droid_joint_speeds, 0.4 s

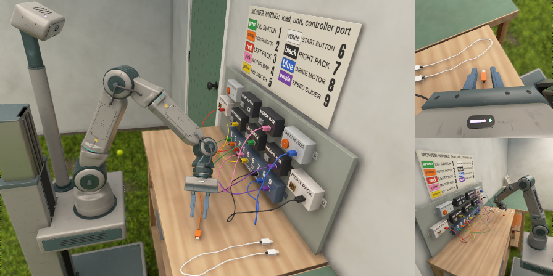R joints -1 17 -25 116 -44 56 114, 406 -286 912, -23 -63 -74, -94 34 1, 30. Torso joints 375. Base. Camera 196 -908 1562, 29 83 -48, 95 -29 7

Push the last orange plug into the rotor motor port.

[0.00, 0.06, 0.00, 0.02, -0.01, -0.06, 0.05, 0.73, 0.000, 0.000, 0.000, 0.000]
